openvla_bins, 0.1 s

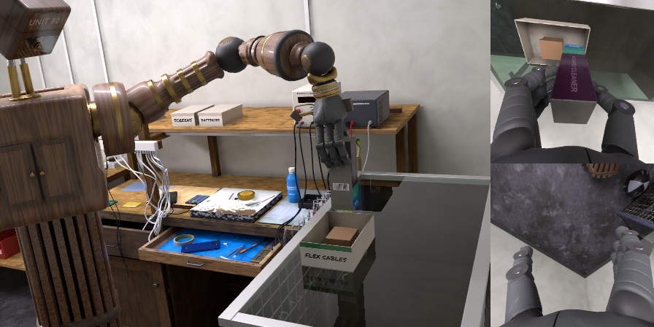R -811 109 978, 11 96 27, 95 -18 26, 126, tips 0 -75 145, 23 74 147, 0 74 147, -23 74 147. L 226 -18 1229, 26 95 18, 45 -29 85, 44, tips 0 31 145, 23 -30 146, 0 -30 147, -23 -30 147. Camera 561, -11 -96 -27

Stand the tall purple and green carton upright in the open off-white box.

128 128 128 128 128 128 255 128 128 128 128 128 128 128 128 128 128 128 128 128 133 129 128 128 128 59 128 128 128 128 128 128 128 128 128 128 128 128
